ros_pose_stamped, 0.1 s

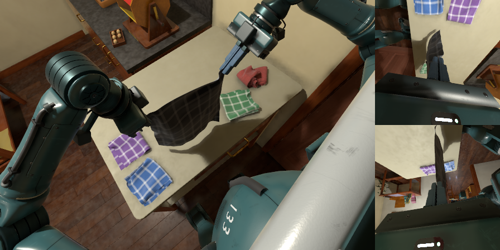R 399 -165 1135, 6 67 -74, -100 0 -9, 2. L 400 91 1125, 10 -21 -97, 99 0 10, 2. Base. Camera 153 85 1505, 41 -17 -90, -56 -83 -9
right_pose: {position: {x: 0.3993, y: -0.1648, z: 1.1354}, orientation: {x: -0.672, y: 0.647, z: 0.226, w: 0.282}}
right_gripper: {position: 0.0016}
left_pose: {position: {x: 0.4001, y: 0.0906, z: 1.1253}, orientation: {x: 0.706, y: 0.698, z: -0.037, w: 0.110}}
left_gripper: {position: 0.0018}
base: {forward: 0.0000, left: 0.0000, turn_left: 0.000}

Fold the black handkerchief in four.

right_pose: {position: {x: 0.3995, y: -0.1650, z: 1.1353}, orientation: {x: -0.672, y: 0.647, z: 0.226, w: 0.281}}
right_gripper: {position: 0.0001}
left_pose: {position: {x: 0.4003, y: 0.0905, z: 1.1252}, orientation: {x: 0.707, y: 0.698, z: -0.037, w: 0.111}}
left_gripper: {position: 0.0000}
base: {forward: 0.0001, left: -0.0001, turn_left: 0.000}
